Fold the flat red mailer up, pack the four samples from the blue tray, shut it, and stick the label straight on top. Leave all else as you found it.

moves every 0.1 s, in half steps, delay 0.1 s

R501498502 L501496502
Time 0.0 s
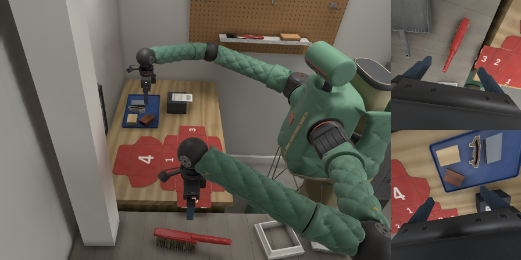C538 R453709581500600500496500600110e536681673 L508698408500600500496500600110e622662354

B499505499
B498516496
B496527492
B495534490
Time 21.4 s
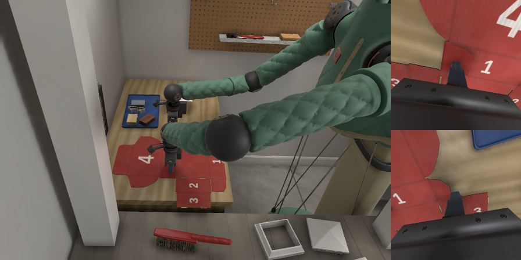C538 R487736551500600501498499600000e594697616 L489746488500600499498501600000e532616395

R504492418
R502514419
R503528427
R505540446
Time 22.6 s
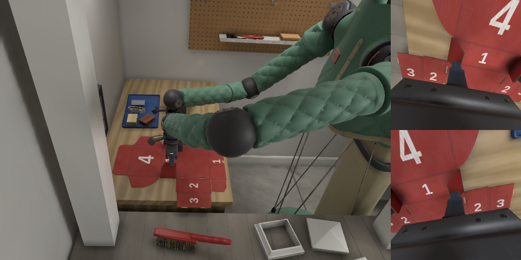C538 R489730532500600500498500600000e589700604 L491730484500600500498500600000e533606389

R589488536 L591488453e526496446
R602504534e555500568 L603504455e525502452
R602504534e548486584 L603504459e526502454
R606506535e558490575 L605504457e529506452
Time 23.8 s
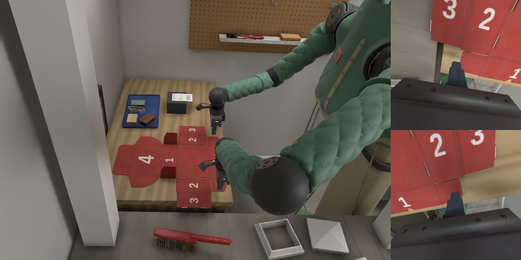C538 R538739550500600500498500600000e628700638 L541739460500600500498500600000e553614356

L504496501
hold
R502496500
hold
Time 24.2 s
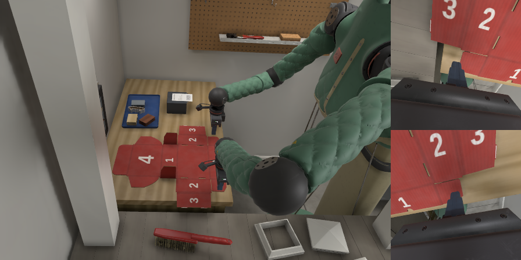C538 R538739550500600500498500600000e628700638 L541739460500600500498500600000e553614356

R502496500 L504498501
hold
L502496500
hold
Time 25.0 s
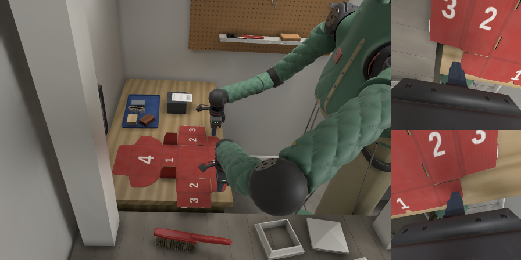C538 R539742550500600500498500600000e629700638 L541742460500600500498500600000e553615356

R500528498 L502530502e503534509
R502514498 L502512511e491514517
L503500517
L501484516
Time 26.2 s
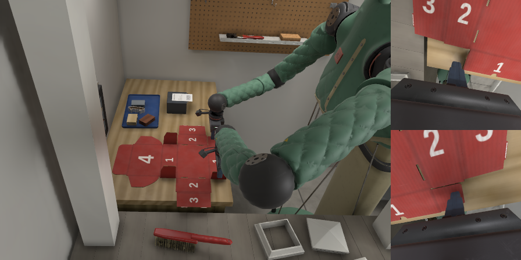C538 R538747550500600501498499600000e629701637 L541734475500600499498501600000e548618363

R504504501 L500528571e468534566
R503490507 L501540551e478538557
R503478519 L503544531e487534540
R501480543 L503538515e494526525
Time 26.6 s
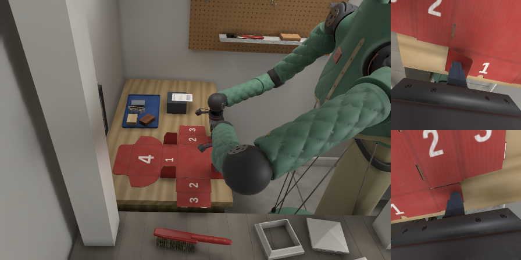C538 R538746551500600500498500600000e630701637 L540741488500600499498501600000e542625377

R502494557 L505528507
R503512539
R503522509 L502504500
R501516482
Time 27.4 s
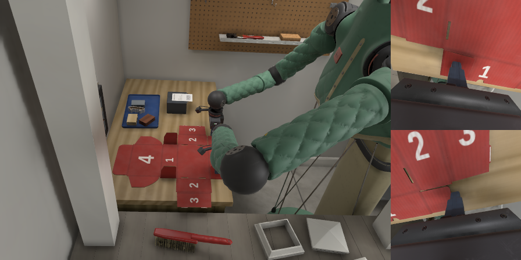C538 R538746557500600501498499600000e632699641 L540746489500600499498501600000e541629380

R503452470
R503456458
R504460444
R504474428
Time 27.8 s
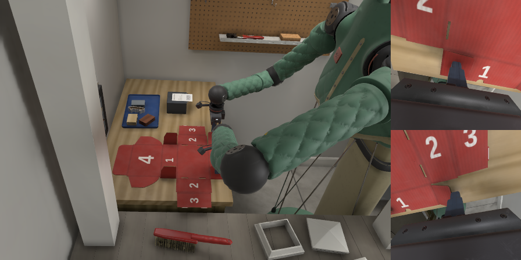C538 R538736552500600501498499600000e628699639 L540746489500600499498501600000e541628380

R504494418
R502512419
R504528430
R505542446
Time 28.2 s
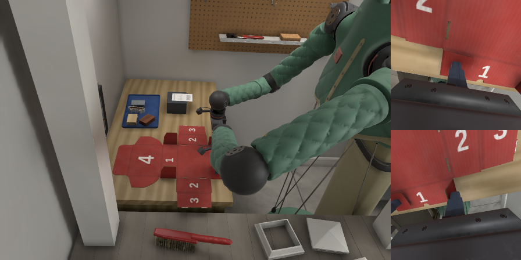C538 R538736535500600500498500600000e622704629 L540746489500600500498500600000e541629380

R504546468
R503540484
R501524494 L502496500
R496476499 L502462498
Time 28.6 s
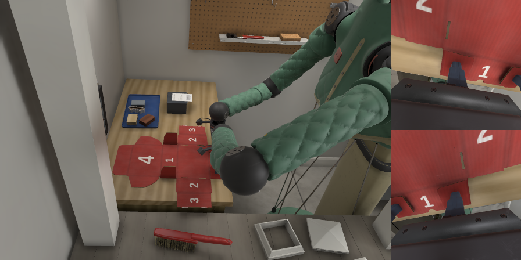C538 R539745529500600500498500600000e622708622 L540746489500600500498500600000e541629380

R486434502500500502500 L501424492500500500540e500458480
R455432504500500510500 L504406476500500500540e505440462
R428460508499500516540 L510416465501500506540e512444453
R412488517499500518540e455482502 L511448470499500528539e514474466
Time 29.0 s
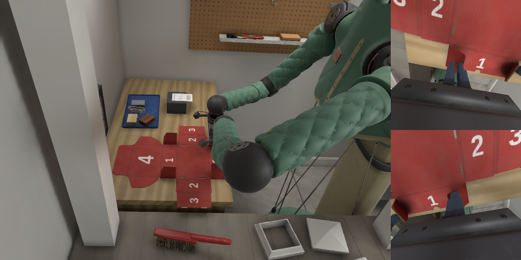C538 R532735530496600500498500600000e618706622 L541731486499600500498500600018e541621375

R410512525499500516540e463482504 L512478480497500550500e510510488
R411524531500500514540 L514494490497500562500e506534503
R420526531500500512540 L513496494499500567500e504548513
R452516520501500508540 L515498495499500567500e504562521
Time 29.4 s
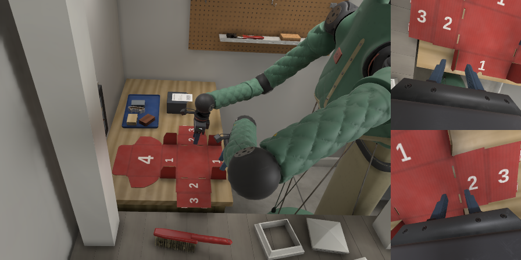C538 R513738535485599499498500600050e611703623 L543726482464593499498500600046e544620370

R484506507499500504540 L517498493497500562500e503566527
R502498500500500502530 L513496496499500538500e501540520
L506498499
hold
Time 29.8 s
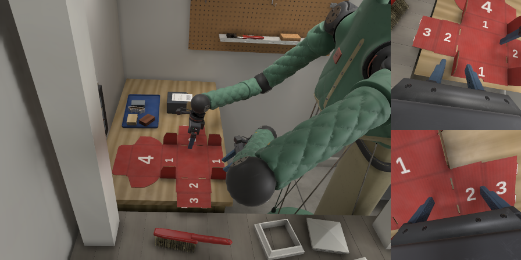C538 R508740537482598500498500600110e609702623 L545726481433575499498500600046e545632375

hold
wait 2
L502500500
L502500500500500502500
hold
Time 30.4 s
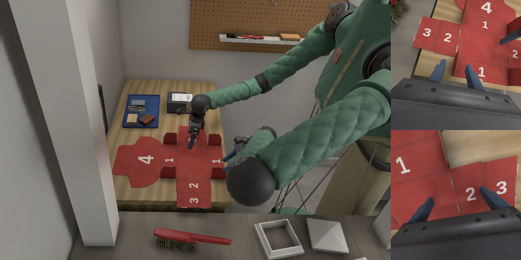C538 R508740537482598500498500600110e609702623 L545726481434575499498500600046e545632375

hold
hold
R498518500 L498516502499500504489e514526492
R496536501 L494536501501500508500e528554489
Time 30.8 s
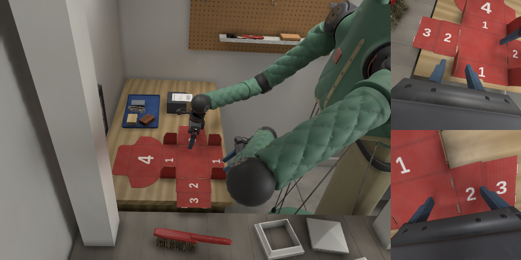C538 R508740537482598500498500600110e609702623 L545727481433574499498500600046e545632375

R500538500 L494544499501498508500e523552498
R502530500 L494540501501500508460e511536508
R502516500 L495524503499500506500
hold
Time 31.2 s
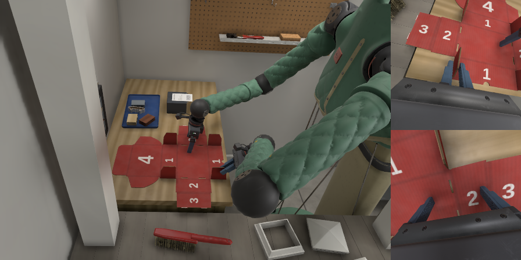C538 R508746537482598500498500600110e611703622 L543736481428570498497500600005e549642374

hold
L500500502502500498500
L496498501502500490500
L492494501502500478500
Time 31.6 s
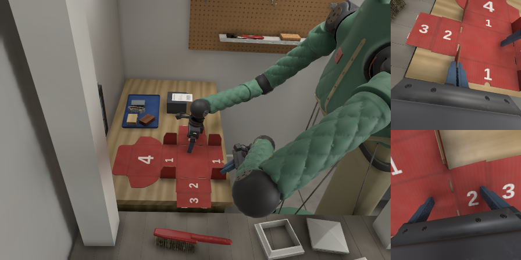C538 R508746537482598500498500600110e610703622 L543736481429570497497501600002e549643375

L480490500502500456500e504458464
L470486499502500440500e521468447
L462486499504498432500e534494443
R502514500500498498500 L460490499506498432500e535518461
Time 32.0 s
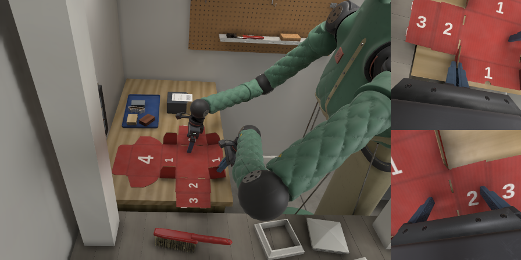C538 R508746537482598500498500600110e610703621 L539733481458591497498502600002e551637368

L464494500506498440500e528528479
L469500501506498456500e510520500
L475504502502498464500e496510510
L475506504502498464500e486504520
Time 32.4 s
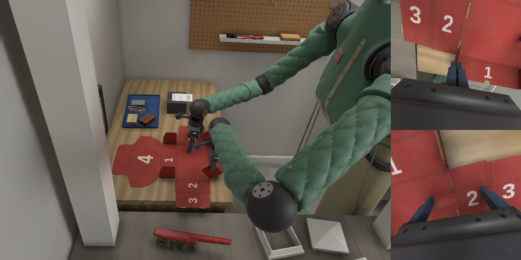C538 R508746537483599500499500600110e610703621 L533731481500600500498500600002e556639363

L469514503502498466500
L459522501501498470500
L453536500501498482500
R502514500500496502500 L457546501
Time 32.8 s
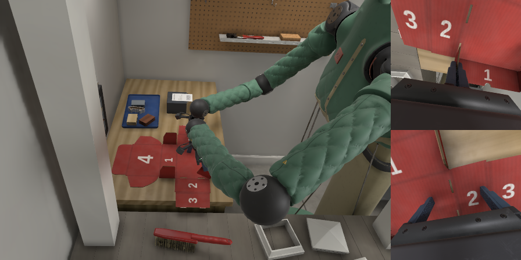C538 R508746537483598500499500600110e610703621 L526732480524597500498501600003e552640367

R504512501499496516500 L475536502
R504512501500496535500
R506510501498498546500
R506510501498498546500 L508508503500498502540
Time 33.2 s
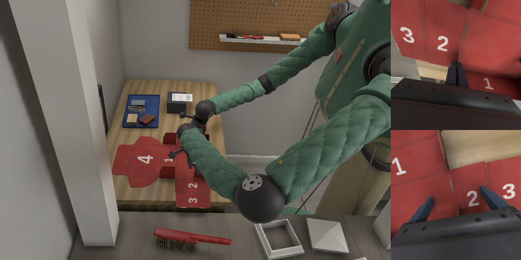C538 R507746537466594499498500600110e615704624 L520738480526596500498500600002e551642371

R508512501499498530500 L506508501500498500540
R508514501500498510500 L506508501500500502540
L502498502502500502529
hold
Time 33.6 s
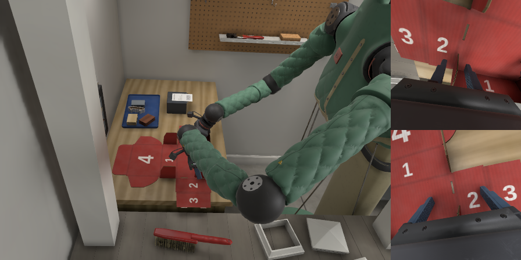C538 R508745537451587499497500600110e623705627 L520739480526597500498500600042e552643371

hold
L500496500
L476482500
L445466499e478480521
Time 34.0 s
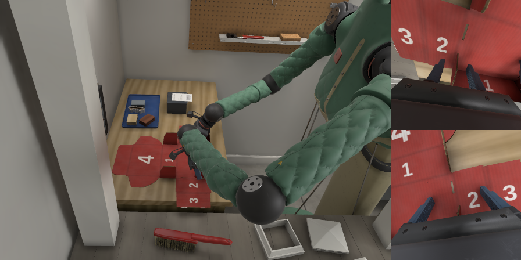C538 R508745537451587499497500600110e623705627 L520739480526597501497500600052e552643370

L423466499498500498500
L419480500499500496500
L417496500499500494500
L417508498501500494500
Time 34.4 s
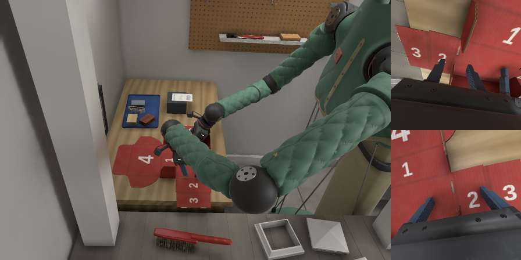C538 R508746537452587499498500600110e623705627 L503734480528596501497500600052e547639375

L419512498501500492500e473508560
L419514498499500492500
L445508499499500496500
L482504499
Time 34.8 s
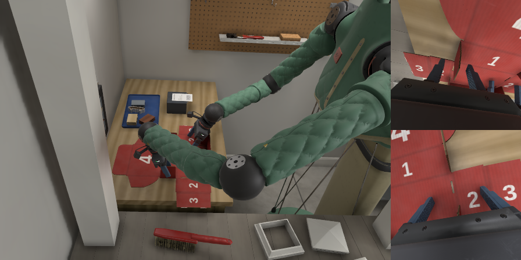C538 R508746537452587499498500600110e623705627 L485737480534594501497500600052e542640386

hold
hold
L500496500500500500464
L496496501500502500460
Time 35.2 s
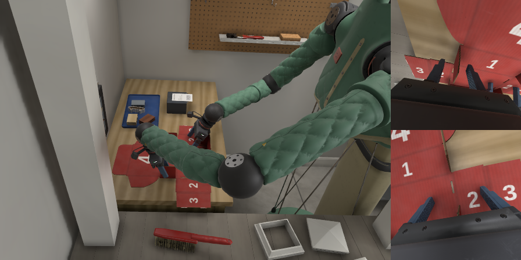C538 R508746537452587499497500600110e623705627 L484737479534594501497500600052e542641387

L498498502500502500460
L500498502500500500460
L502498500500500500471
hold
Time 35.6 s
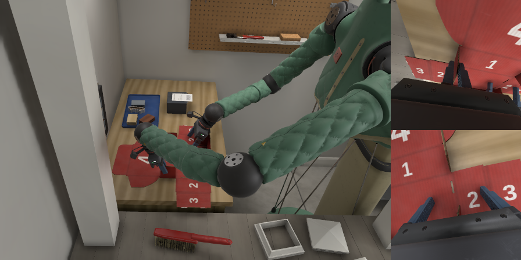C538 R508746537452587499497500600110e623705627 L484737480535594501498500600003e541641388

hold
L502496500500500502500
L506494501500500510500
L510490500500500522500
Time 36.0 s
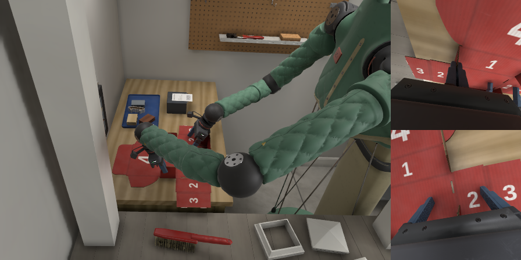C538 R508746537452587499497500600110e623705627 L484737480533594501498500600002e541641388

L520484500498500544500
L531480499497500562500e524474435
L536482500500500571500e527480436
L538484503500502571500e523484451
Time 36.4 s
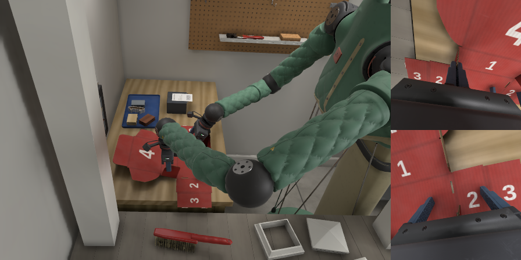C538 R508745537451587498497500600110e623705628 L488734479497600499497501600003e545636377

L534490504500502559500e515496472
L530494505500502547500e515512482
L526498504499502540500e516524489
L526500504499502538500
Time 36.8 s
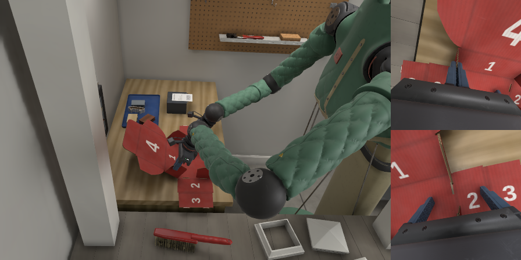C538 R508745537451587498497500600110e623705628 L494732479456590498497500600002e550635368

L536510504501502531500
L548520504500502520500
L552536503500502512500e516538503
R502512500499500504460 L550548505499502506500e513538506
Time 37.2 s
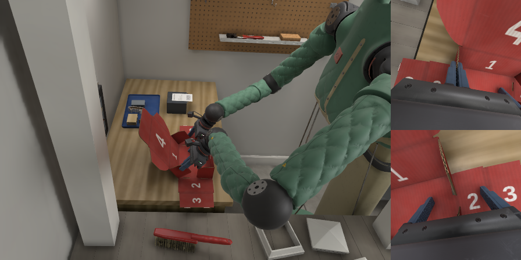C538 R508746537451587498497500600110e623705628 L501732480437578498496500600003e554642366

R502508500499500504460 L532542504500504500500e507526507
R502504500499500504460 L514528502
R500502500499502504460
R500502500499502506460
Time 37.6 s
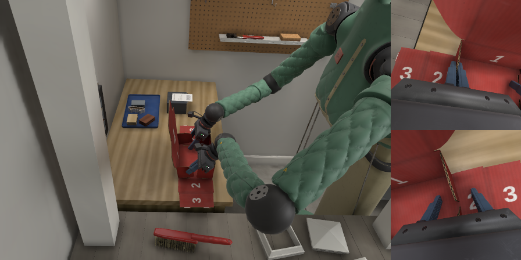C538 R508745537451587498497500600060e623705628 L507737480435576499497500600003e556646366

R502502500501500504460
R504504501501500504471
hold
R504506503
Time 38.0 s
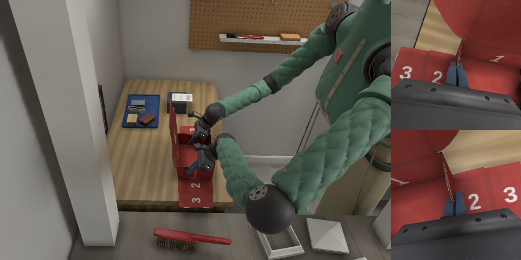C538 R508745536451587498497500600003e623705627 L507737480435576499498500600002e556646366

hold
hold
L498510500498500498524
hold
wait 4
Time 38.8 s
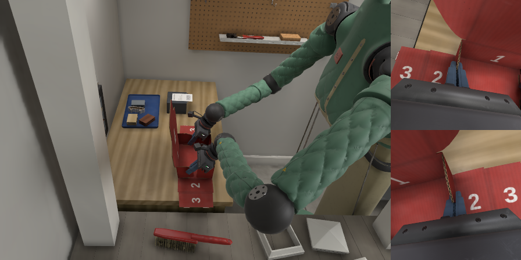C538 R508745537450587498497500600003e623705628 L507737480435576499497500600002e556646366

hold
hold
L506480501
L510442500e496474489
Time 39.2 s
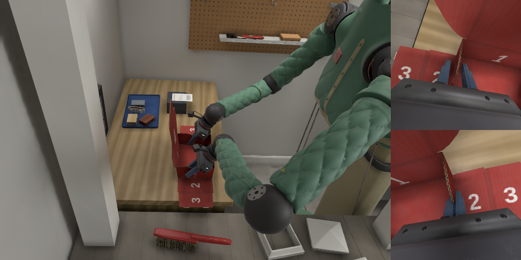C538 R508745537450587498497500600003e624705628 L506738480436577498498500600026e556647366

L517424487501500492474e499454473
R504506503500500502500 L519440461500500478500e508444457
L526470435501500462500e520442445
L526492419500498451500e527444440
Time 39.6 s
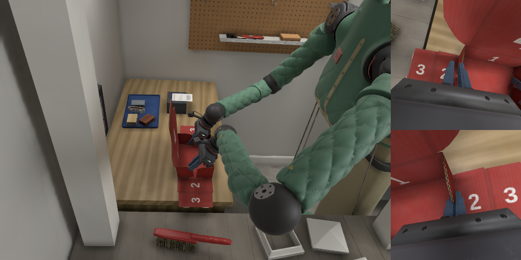C538 R508745537450587498497500600003e624705628 L510726475444583499498500600000e557638360

L528506411501498445500e528446444
L528512411502498443500
L524516411501498445500
L523526417502500454500
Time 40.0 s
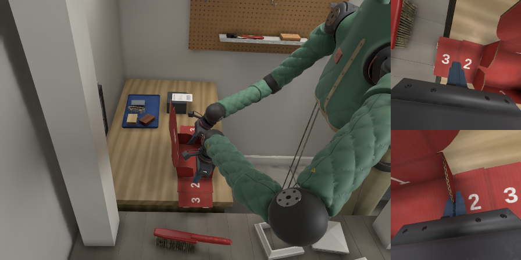C538 R508745537450587498497500600003e624705628 L515728456481598499497500600000e564627347

L517538424502500468500
L510554431e521508483
L505552450e514512492
L504530474498500500500
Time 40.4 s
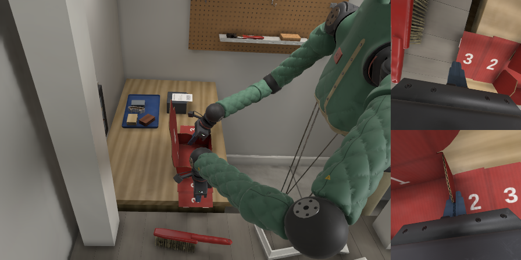C538 R508745537450587498497500600003e624705628 L518737440500600501497499600000e571625340

hold
hold
hold
hold
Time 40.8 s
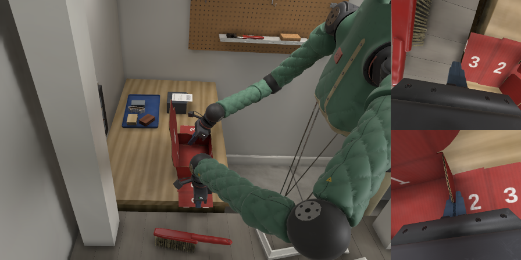C538 R508745537450587498497500600003e624705628 L518740438500600500497500600000e572626340

L502496502
hold
hold
L502496502
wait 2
L497520504
L493540503500502500500
L493540503
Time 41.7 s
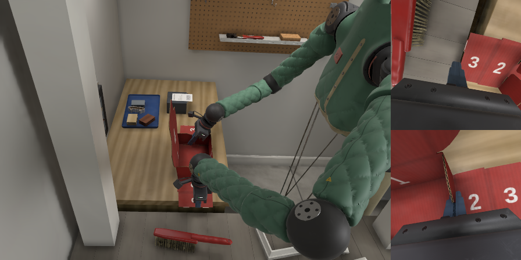C538 R508745537450587498497500600003e624705628 L518741438500600500497500600000e571627340

R502506502 L497528506
L502514513
L501500516
L500480514e486494510
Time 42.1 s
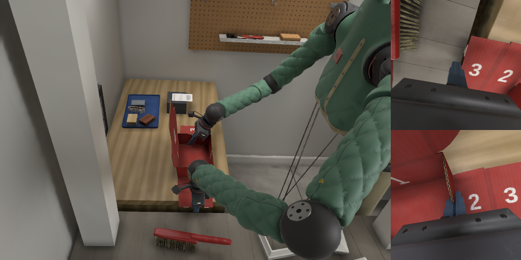C538 R508745537450587498497500600003e624705628 L517748439500600500498500600000e570631343

L502464513e489484504
L501450518e492482501
L502446525e489484504
L502450535
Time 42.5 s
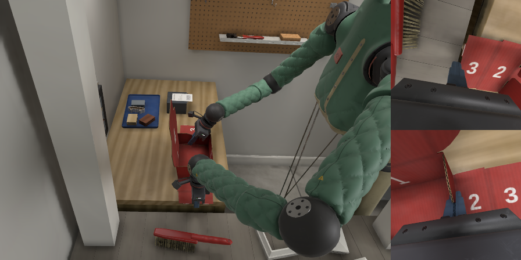C538 R508745537450587498497500600003e624705628 L517742441500600499497501600000e569628343

L500458545
L499480551
L501504551
L502534547
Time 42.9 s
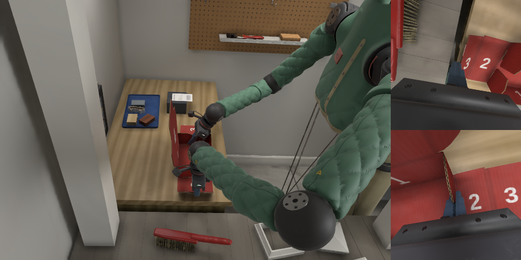C538 R508745537450587499497500600003e624705628 L516734448500600499498501600000e566626345

L500548535e475532540
L502552525e480530535
L503550519
L502510514
